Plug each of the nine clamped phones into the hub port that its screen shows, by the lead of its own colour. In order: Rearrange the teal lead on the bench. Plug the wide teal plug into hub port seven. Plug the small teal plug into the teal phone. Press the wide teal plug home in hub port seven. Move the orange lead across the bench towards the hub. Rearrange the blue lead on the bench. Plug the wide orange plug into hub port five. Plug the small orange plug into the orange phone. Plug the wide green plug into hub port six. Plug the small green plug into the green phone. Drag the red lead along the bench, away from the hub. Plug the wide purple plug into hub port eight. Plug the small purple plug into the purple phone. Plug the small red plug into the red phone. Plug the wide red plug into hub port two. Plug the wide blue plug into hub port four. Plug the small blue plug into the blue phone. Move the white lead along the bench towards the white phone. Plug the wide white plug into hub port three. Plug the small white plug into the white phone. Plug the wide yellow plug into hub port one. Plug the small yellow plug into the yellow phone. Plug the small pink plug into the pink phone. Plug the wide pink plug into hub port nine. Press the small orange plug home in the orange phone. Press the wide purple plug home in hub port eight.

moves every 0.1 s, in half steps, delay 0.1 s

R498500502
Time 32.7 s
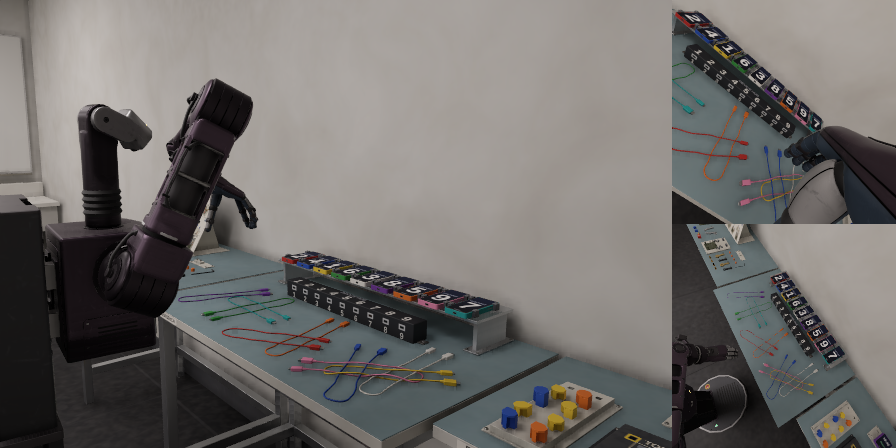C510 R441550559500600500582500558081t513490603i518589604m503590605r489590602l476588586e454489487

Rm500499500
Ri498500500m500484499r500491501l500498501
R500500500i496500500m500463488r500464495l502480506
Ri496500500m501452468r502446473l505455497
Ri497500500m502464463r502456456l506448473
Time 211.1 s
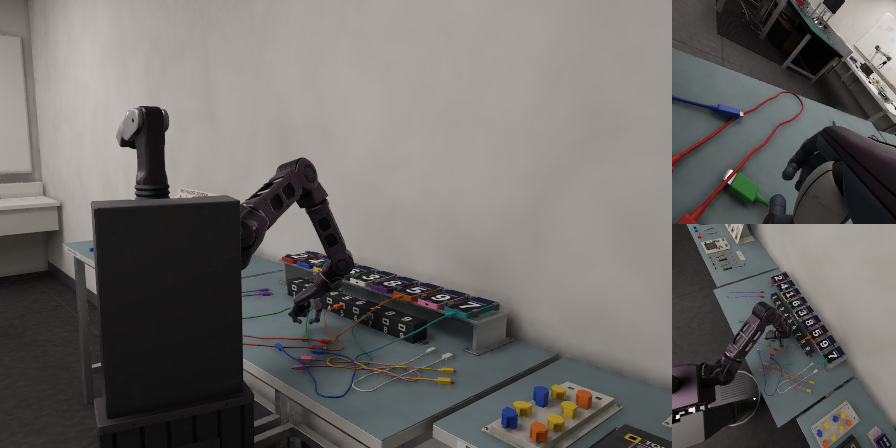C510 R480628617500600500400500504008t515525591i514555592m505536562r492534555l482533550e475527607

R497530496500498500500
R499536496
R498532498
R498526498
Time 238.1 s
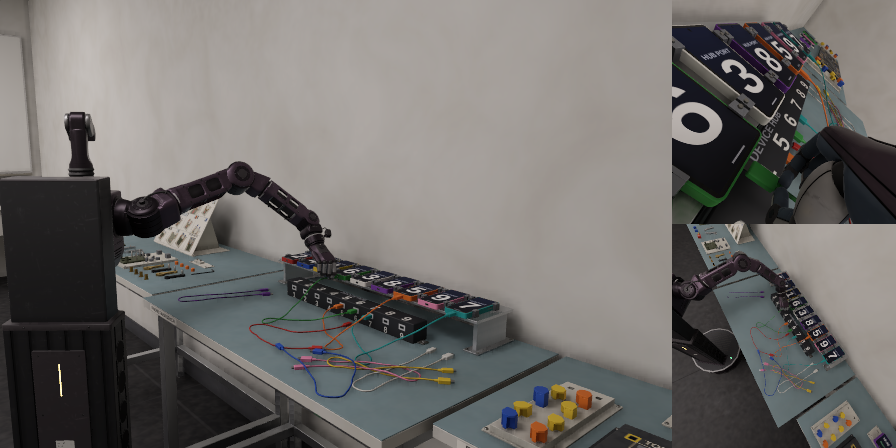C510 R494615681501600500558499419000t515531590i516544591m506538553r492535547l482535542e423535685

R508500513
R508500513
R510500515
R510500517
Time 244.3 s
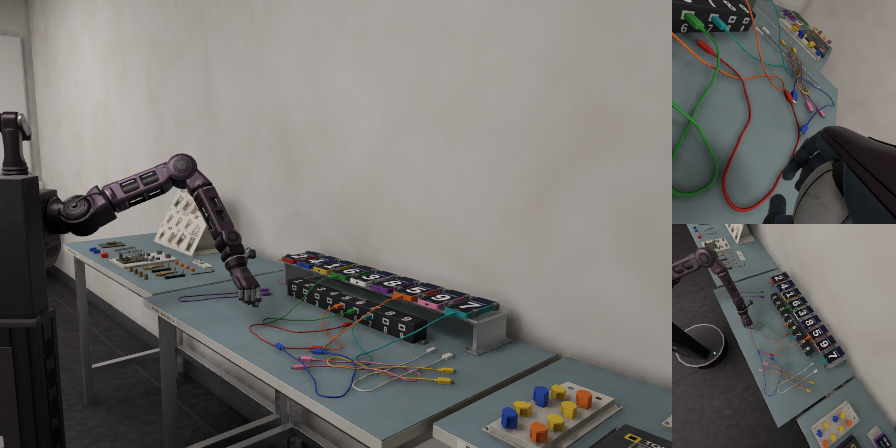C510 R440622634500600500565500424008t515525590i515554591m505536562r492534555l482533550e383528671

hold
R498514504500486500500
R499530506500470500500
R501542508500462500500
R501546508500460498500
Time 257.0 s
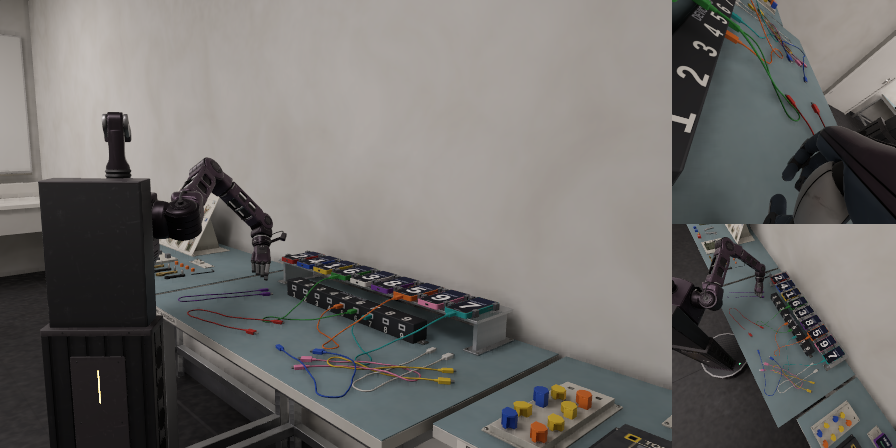C510 R441622704500600499514499401007t515525591i515554591m505536562r492534556l482533550e394533701

hold
hold
R496500501
R479504522500494500500e498500500
R463510540502488500500e492504501
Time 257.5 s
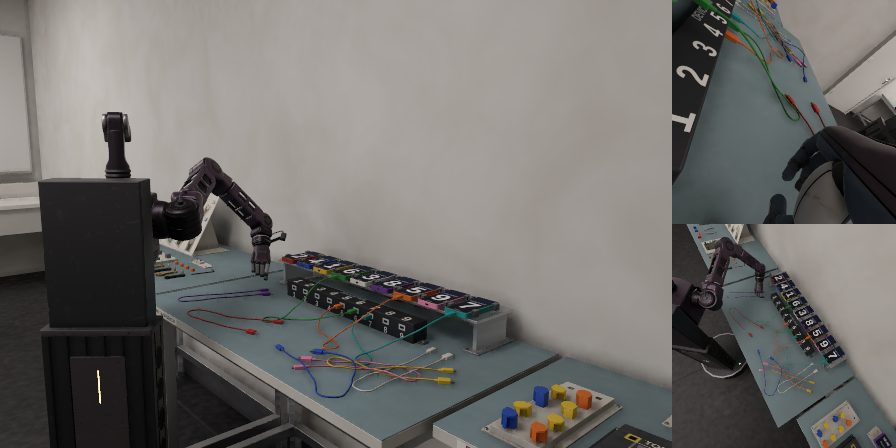C510 R441622705500600499514499401007t515525591i515554591m505536562r492534556l482533550e394533701

R467526536502490500500e491518505
R481540520502494500500
R493530507
hold
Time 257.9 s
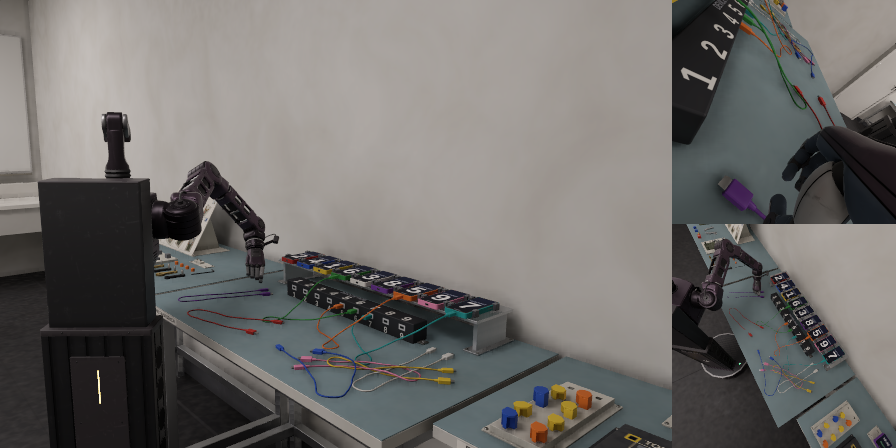C510 R435628712500600500520500402007t515525591i515554591m505536562r492534556l482533550e393538702

hold
hold
hold
hold
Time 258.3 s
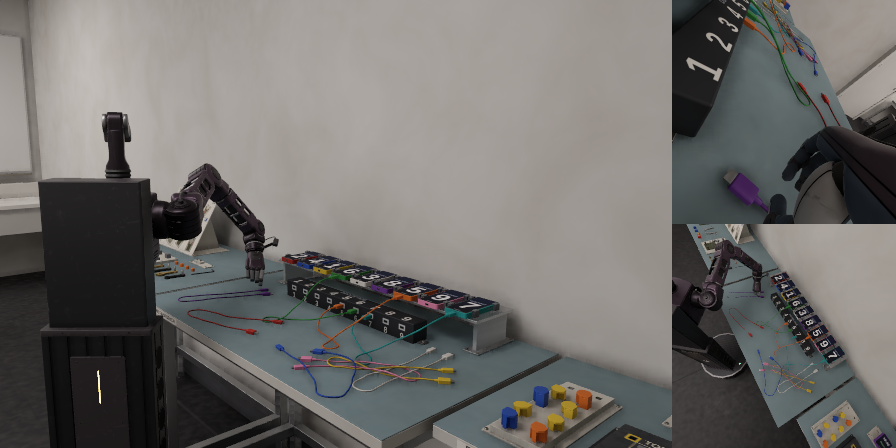C510 R435628712500600500520500402007t515525591i515554591m505536562r492534556l482533550e393538702

R500506500500508500500
R500514500500516500500
R500524500500514500500
R498530500
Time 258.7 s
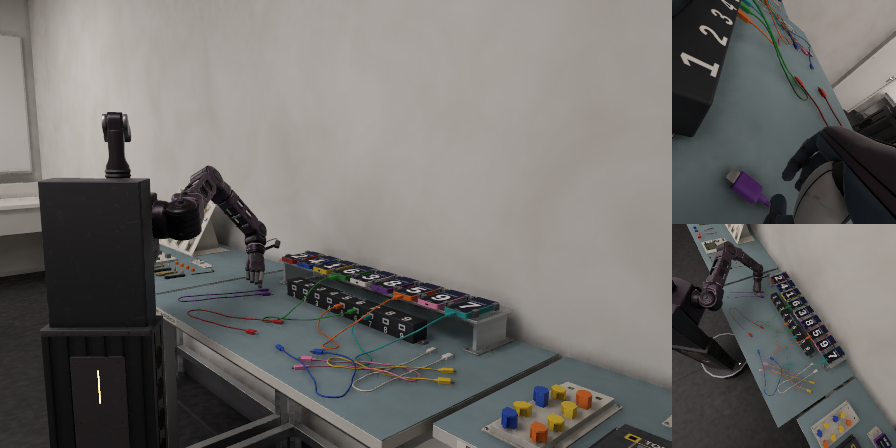C510 R435632712500600500513500401007t515525591i515554591m505536562r492534556l482533550e395541703

R498528498
R498524498
R498518498
R498514498
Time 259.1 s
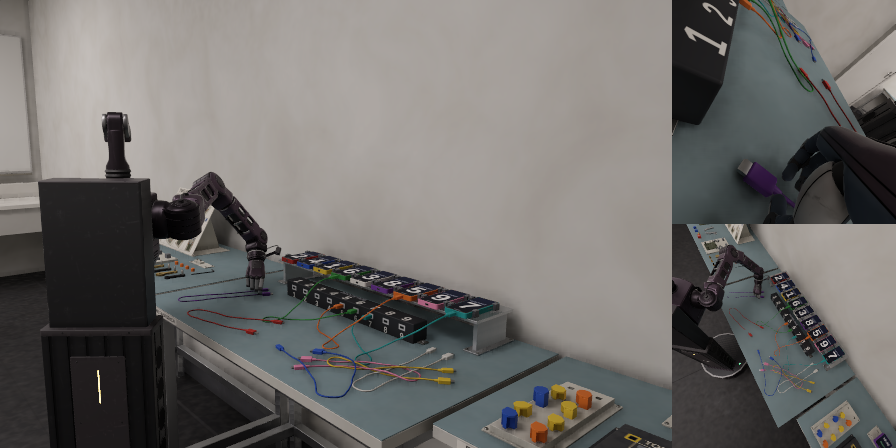C510 R435637712500600500512500401007t515525591i515554591m505536562r492534556l482533550e396546704

hold
hold
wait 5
Rt500505500i501495500
Re492506501
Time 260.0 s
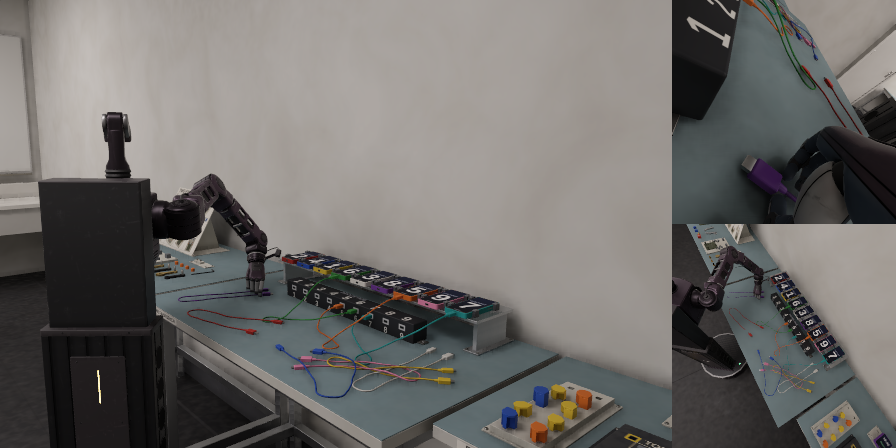C510 R435638712500600500512500401007t515525591i515554591m505536562r492534556l482533550e396546704

hold
Rt500503500i500495500
Ri500495500
Rt500497500
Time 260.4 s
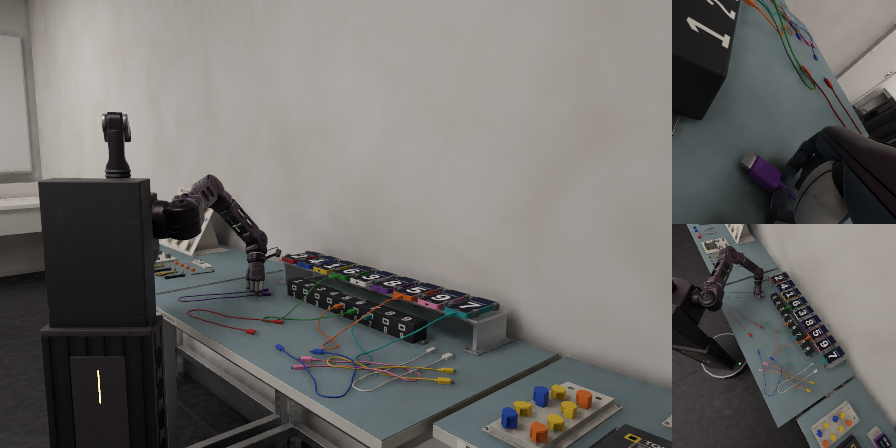C510 R435638712500600500512500401000t515530591i515548592m505536562r492534556l482533550e395547704

Rt500499499i500499499
Rt501505497i501495497m500500499r500500499l500500499
Rt501511494i502491494m500500497r500500497l500500498
Rt502513493i503489493l501500498
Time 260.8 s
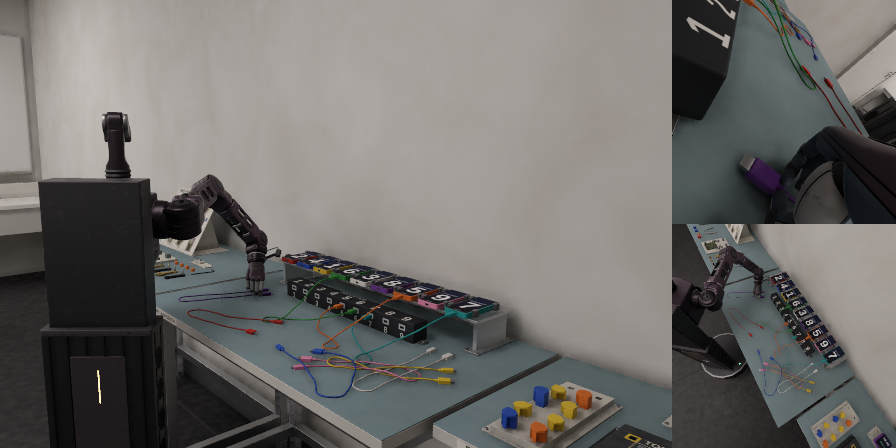C510 R435638712500600500512500401000t515530590i516545591m505536561r492534555l482533550e395547704

R498500498t501512494i502489493m500500497l501500498
R498502498m500500497r500500498l501500498
Rt502513494r500500498
Rt502513493i502488492m500500497r500500498l500500498
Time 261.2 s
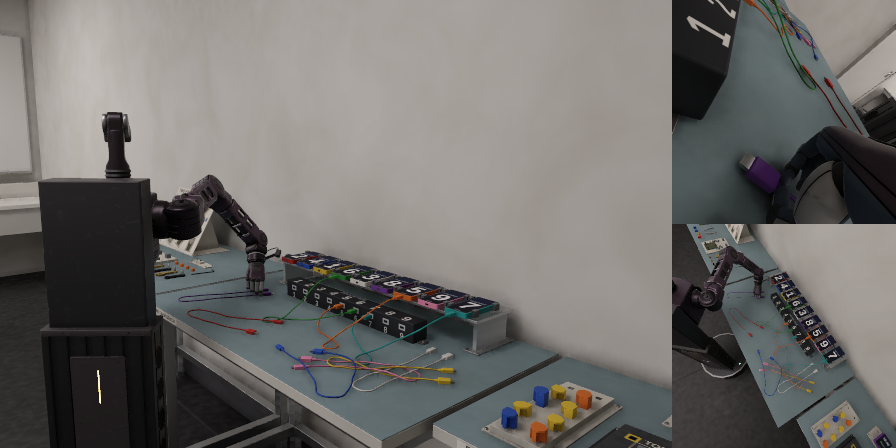C510 R435638712500600500512500401000t515532589i516544591m505537558r492534552l483533547e395547704

R498494498t502514493i502487492r500500498l500500498
R498482498m500500498r500500498
R498468498t502514492m500500498r500500498l500500498
R498460498i503486490r500501498
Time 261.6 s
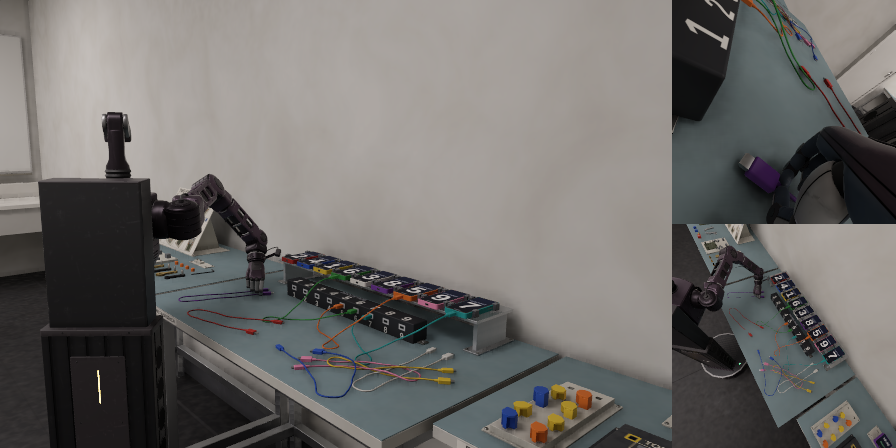C510 R435636712500600500512500401000t515532590i516544591m506537555r492534550l482533545e394544704

R498458498
R498456500m500501499l500501499
R498460498e501468492
R498466498r500501499
